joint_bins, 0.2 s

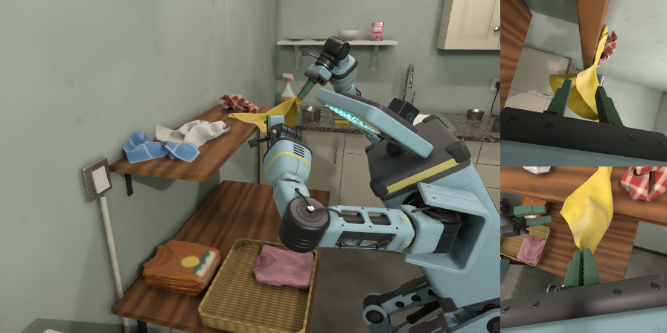R joints 156 45 -58 96 103 -107 33, 467 -224 1260, 54 29 -79, 47 -88 0, 4. L joints 131 30 -71 105 74 -32 118, 558 -65 1170, 45 -88 -15, 7 -13 99, 40. Torso joints 307. Base. Camera 321 1062 1491, 24 -90 -37, -97 -26 -1

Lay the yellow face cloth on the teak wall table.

128 128 128 128 128 128 128 3 126 125 127 125 125 130 127 92 128 128 128 128
